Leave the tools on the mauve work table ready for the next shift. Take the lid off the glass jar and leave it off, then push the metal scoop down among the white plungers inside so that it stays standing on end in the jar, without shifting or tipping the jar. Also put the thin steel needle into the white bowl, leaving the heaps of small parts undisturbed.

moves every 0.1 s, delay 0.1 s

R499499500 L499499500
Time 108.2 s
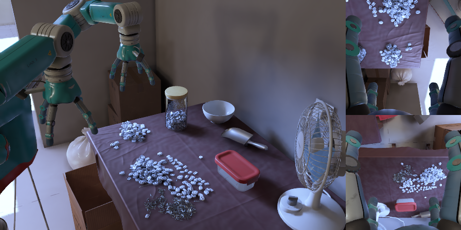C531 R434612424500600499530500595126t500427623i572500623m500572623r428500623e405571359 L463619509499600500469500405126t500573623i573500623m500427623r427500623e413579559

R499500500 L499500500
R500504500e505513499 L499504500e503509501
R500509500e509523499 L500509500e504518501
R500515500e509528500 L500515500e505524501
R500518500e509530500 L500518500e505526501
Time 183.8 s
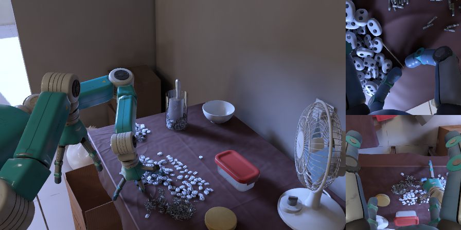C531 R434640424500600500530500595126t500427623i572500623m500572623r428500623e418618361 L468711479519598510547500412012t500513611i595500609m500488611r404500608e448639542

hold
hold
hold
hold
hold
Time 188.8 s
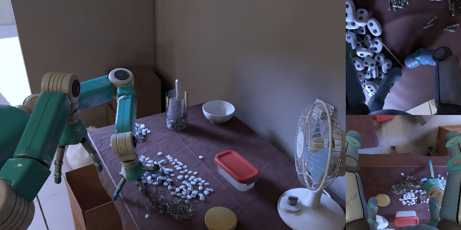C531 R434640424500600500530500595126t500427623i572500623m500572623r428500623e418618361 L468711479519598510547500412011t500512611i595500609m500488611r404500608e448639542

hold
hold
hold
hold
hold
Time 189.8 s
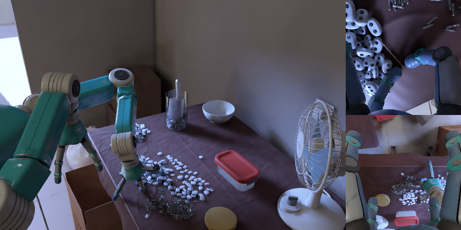C531 R434640424500600500530500595126t500427623i572500623m500572623r428500623e418618361 L468711479519598510547500412011t500512611i595500609m500488611r404500608e448639542

Lt500495500
Lt500495500m500505500
Lt500496500m500505500
L499500500
Lt500498499i500500499m500503498r501500501
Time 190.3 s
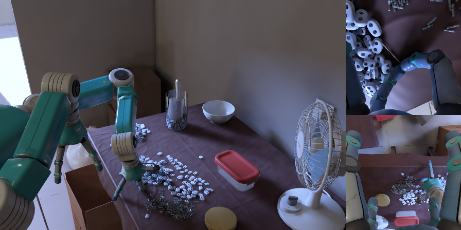C531 R434640424500600500530500595126t500427623i572500623m500572623r428500623e418618361 L468711479519598510547500412000t500505611i595500609m500494611r404500608e448639542

Lt500497497i498500502m500505496r504500503
L499500500i496500504r505500504
Li495500504r505500504
Lt500496498r505500504
Li496500503r505500504
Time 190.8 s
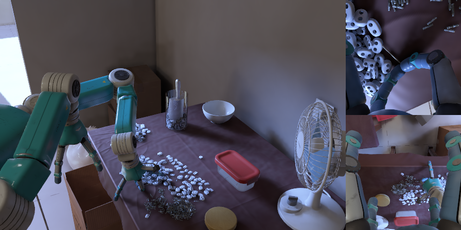C531 R434640424500600500530500595126t500427623i572500623m500572623r428500623e418618361 L468711479519598510547500412000t500505610i591500613m500494611r408500612e448639542

Lr506500504
hold
Li498500501r506500504
hold
Li498500501m500506496r506500503
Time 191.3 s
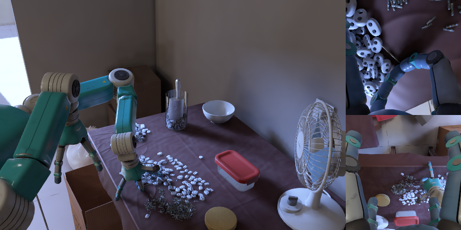C531 R434640424500600500530500595126t500427623i572500623m500572623r428500623e418618361 L468711479519598510547500412000t500504611i587500616m500494611r412500615e448639542

Li497500502r506500504
Li496500502r505500503
hold
L500499500
L498498499i497500501
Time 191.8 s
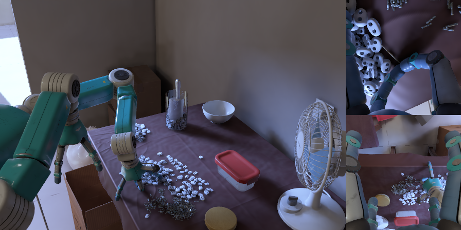C531 R434640424500600500530500595126t500427623i572500623m500572623r428500623e418618361 L468711479519598510547500412000t500504611i582500619m500494611r413500616e448639542

L496496498
L495492496t500498498i499500500m500504497
L494488495i503500499
L495482496i505500498r499500500
L497482498t500498499i505500498r498500499
